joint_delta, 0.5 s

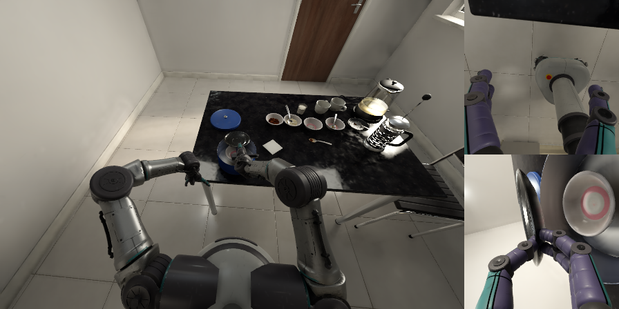R joints 128 -9 30 89 -141 -33 -45, 498 10 152, 88 18 -45, -44 -9 -90, 0, tips 0 -6 96, 8 3 96, -8 3 96. L joints 121 38 44 103 111 62 -40, 348 182 65, 0 0 -100, 0 -100 0, 83, tips 0 50 96, 8 -49 97, -8 -49 97. Torso joints 223. Camera 54 6 694, 60 5 -80, 8 -100 0

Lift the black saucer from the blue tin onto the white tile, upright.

R500528468491510506498500t500523483i500485492m500484491
